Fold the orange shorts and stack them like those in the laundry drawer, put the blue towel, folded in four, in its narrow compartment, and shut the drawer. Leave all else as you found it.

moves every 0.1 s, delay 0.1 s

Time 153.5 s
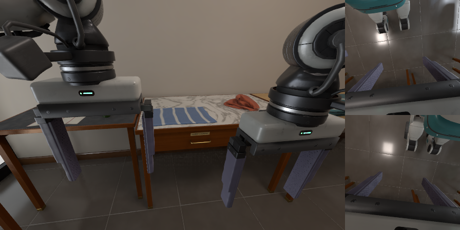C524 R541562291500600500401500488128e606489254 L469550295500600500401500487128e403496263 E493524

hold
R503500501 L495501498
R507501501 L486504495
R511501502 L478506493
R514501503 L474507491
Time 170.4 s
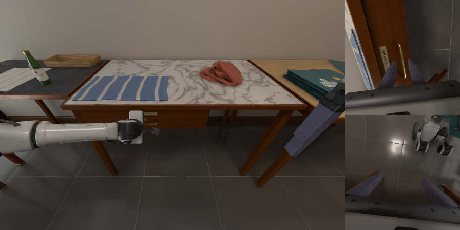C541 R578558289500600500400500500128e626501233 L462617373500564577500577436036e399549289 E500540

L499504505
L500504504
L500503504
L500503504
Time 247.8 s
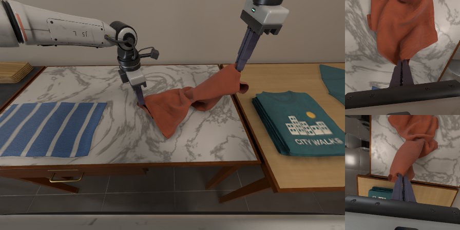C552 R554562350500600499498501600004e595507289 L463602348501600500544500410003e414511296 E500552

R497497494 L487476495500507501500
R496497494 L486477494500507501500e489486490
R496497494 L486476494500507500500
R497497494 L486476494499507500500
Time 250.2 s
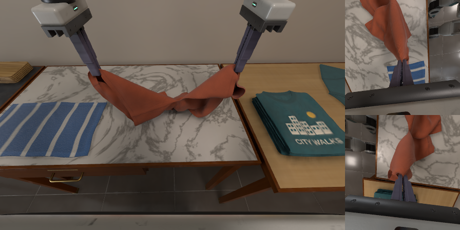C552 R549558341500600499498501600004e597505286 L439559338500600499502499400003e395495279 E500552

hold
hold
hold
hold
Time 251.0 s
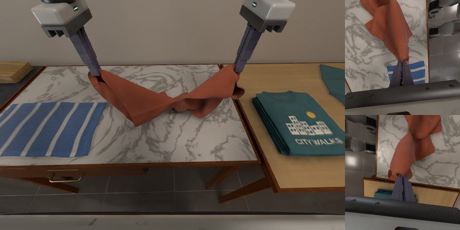C552 R549558341500600499498501600004e597505286 L439559338500600499502499400003e395495279 E500552

R503482498504500500500 L497481499504500500500
R503474497505500500500 L496473498505500500500
R504471497505500500500 L496471497505500500500
R505467498506500500500 L496467497506500500500
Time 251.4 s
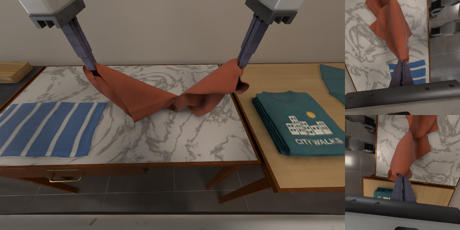C552 R550551341500600504498496600004e599502284 L438552338500600504502504400003e393492276 E500552

R505465497507500500500 L495464497506500500500e497486485
R505462496507500500500 L495461496507500500500
R505460496507500500500e502483487 L495460496507500500500
R506459496507500500500e501483487 L494459497507500501500
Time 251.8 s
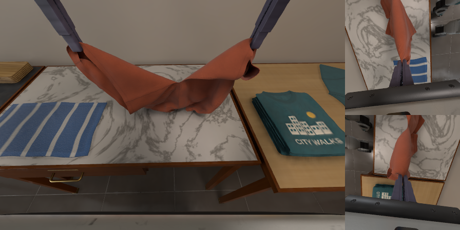C552 R552536340500599514498486599004e600497279 L436537337500599514502514401003e391487270 E500552

R506459497508500500500e500481485 L495459497507500501500
R506461497508500500500e499479483 L495460497507500500500
R505463497507500500500e498482485 L495462497507500500500
R504466497506500500500e498486489 L495466497507500500500
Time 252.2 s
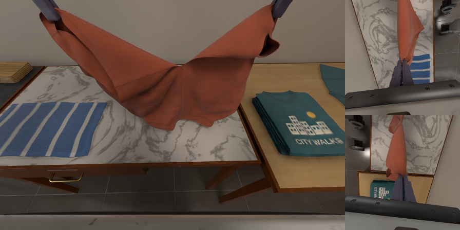C552 R554519338500597525498475597004e600488273 L434519335500597524502524403003e391482264 E500552

R504470497506500500500e497486489 L496469498506500501500
R504474498505500500500e497486487 L496474498505500501500
R503479498504500500500e497489490 L497478498504500500500
R501487499503500500500 L498488499
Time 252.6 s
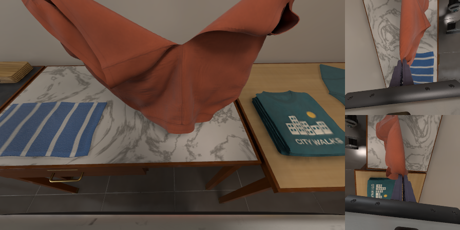C552 R556505337499595533498467594004e599482268 L432505334499594533502533406003e392479260 E500552

L499496500501500500500
hold
hold
hold
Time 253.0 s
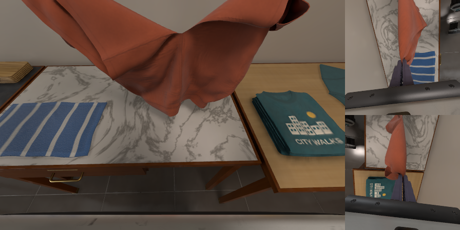C552 R556502337500594535498465594004e599481266 L432502334500594535502535406003e393478259 E500552

hold
hold
hold
hold
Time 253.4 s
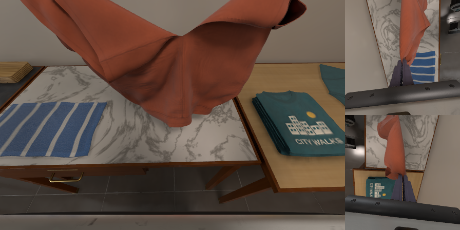C552 R556502337499594535498465594004e599481266 L432502334500594535502535406003e393478259 E500552

hold
hold
hold
hold
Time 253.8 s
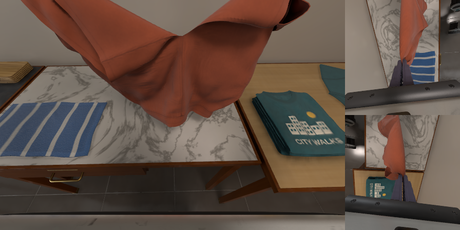C552 R556502337499594535498465594004e599481267 L432502334500594535502535406003e393478259 E500552

hold
hold
hold
hold
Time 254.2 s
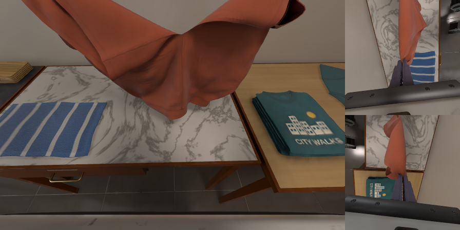C552 R556502337499594535498465594004e599481266 L432502334500594535502535406003e393478259 E500552

hold
hold
hold
hold
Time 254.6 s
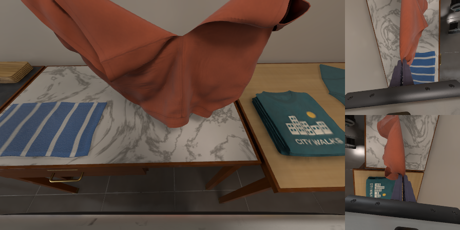C552 R556502337499594535498465594004e599481267 L432502334500594535502535406003e393478259 E500552

hold
hold
hold
hold
